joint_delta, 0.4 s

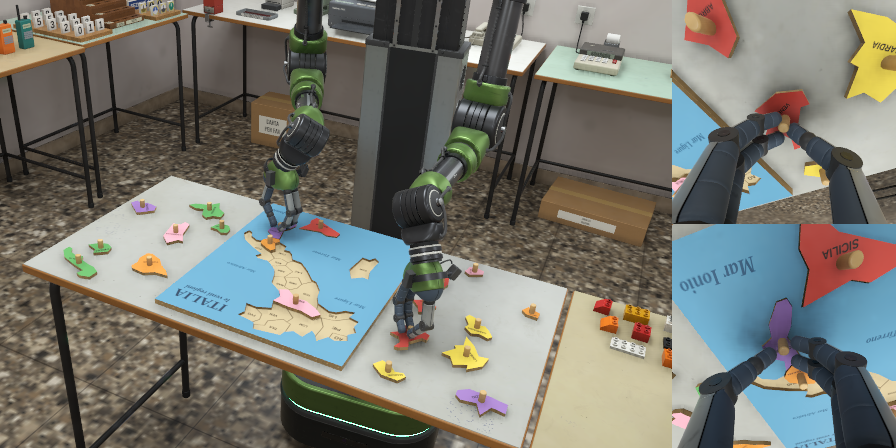R joints -22 -24 111 -31 -105 -51, 299 -195 38, 13 4 -99, 30 95 8, 15, tips 0 -17 146, 12 16 147, -12 15 147. L joints -9 6 81 -29 -63 -115, 554 182 32, 4 -12 -99, 70 71 -5, 3, tips 0 11 145, 12 -11 147, -12 -6 146. Torso joints 698. Base. Camera 1589 337 828, -83 -25 -49, -33 94 6

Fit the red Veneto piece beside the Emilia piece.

R555494548479483421501t500500500i500500500m500500500 L466508562508428480498t500497499i500505498m500500500
